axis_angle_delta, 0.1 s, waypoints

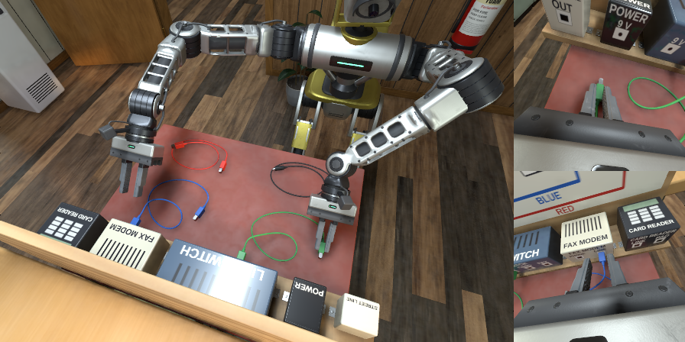R 642 -433 140, 76 1 -65, 1 -100 0, 29. L 590 41 19, 76 2 -64, 3 -100 0, 13. Base. Camera 867 -15 702, -53 -21 -82, -32 95 -4

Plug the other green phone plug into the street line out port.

right position: 0.1 -0.1 0.0; rotation: 0.54 0.33 0.77 0.4
left position: 0.0 0.0 0.0; rotation: -0.32 0.37 0.87 0.6; gripper: 0.0
base: 0.0 0.0 0.0
